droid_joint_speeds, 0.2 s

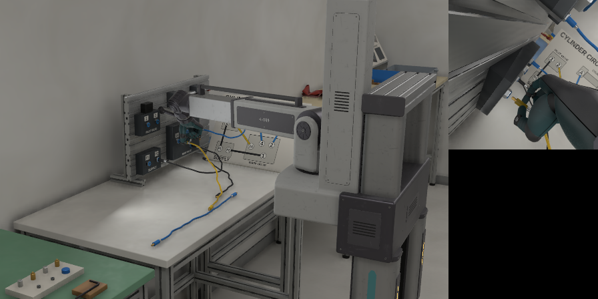R joints 21 87 213 -34 -71 77, 731 -356 116, 9 0 -100, 2 -100 0, 0, tips 19 37 104, 20 58 104, 7 32 69, -8 29 63, -17 31 56. Torso joints 697. Base. Camera -565 1846 809, 44 -86 -27, -89 -46 0

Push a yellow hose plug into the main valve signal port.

[0.00, 0.01, 0.015, 0.00, -0.01, 0.00, 1.00, 0.000, 0.000, 0.000, 0.000, 0.000, 0.000, 0.000, 0.000, 0.000, 0.000, 0.000, 0.000, 0.000, 0.000, 0.000, 0.000, 0.000, 0.000, 0.00]
